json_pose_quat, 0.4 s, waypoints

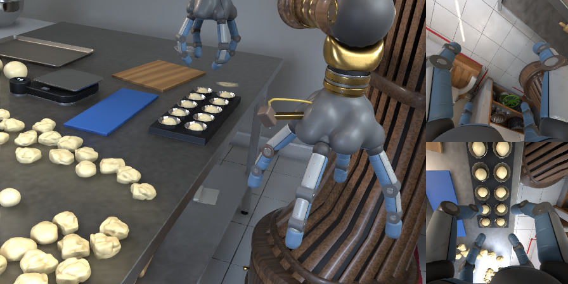R 540 -4 195, 2 0 -100, -21 98 0, 90, tips 0 -55 179, 54 0 179, 0 55 179, -54 0 179. L 532 677 165, 0 0 -100, 71 -71 0, 195, tips 0 110 179, 110 0 179, 0 -110 179, -110 0 179. Base. Camera 888 1231 543, -27 -86 -42, -96 26 9
{"right": {"position": [0.540, -0.004, 0.195], "rotation": [0.008, -0.105, 0.994, 0.001], "gripper": 0.090, "thumb": [0.000, -0.055, 0.179], "index": [0.054, 0.000, 0.179], "middle": [0.000, 0.055, 0.179], "ring": [-0.054, 0.000, 0.179]}, "left": {"position": [0.532, 0.677, 0.165], "rotation": [0.001, -0.924, -0.383, 0.002], "gripper": 0.195, "thumb": [0.000, 0.110, 0.179], "index": [0.110, 0.000, 0.179], "middle": [0.000, -0.110, 0.179], "ring": [-0.110, 0.000, 0.179]}, "base": [0.000, 0.000, 0.000]}

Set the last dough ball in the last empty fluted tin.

{"right": {"position": [0.530, -0.010, 0.199], "rotation": [-0.001, -0.105, 0.994, -0.001], "index": [0.055, 0.000, 0.179], "middle": [0.000, 0.054, 0.179], "ring": [-0.055, 0.000, 0.179]}, "left": {"position": [0.533, 0.678, 0.165]}}
